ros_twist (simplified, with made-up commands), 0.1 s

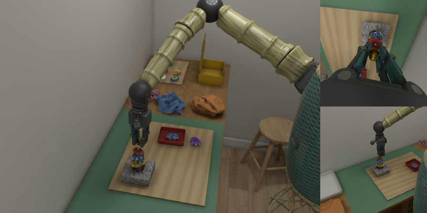R 746 -190 199, 0 0 -100, 92 -40 0, 24. Camera 695 935 1112, -2 -83 -55, -100 0 3

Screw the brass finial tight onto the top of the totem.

twist: {linear: {x: 0.017, y: 0.041, z: -0.007}, angular: {x: 0.00, y: 0.00, z: 0.00}}
gripper: {position: 0.015}
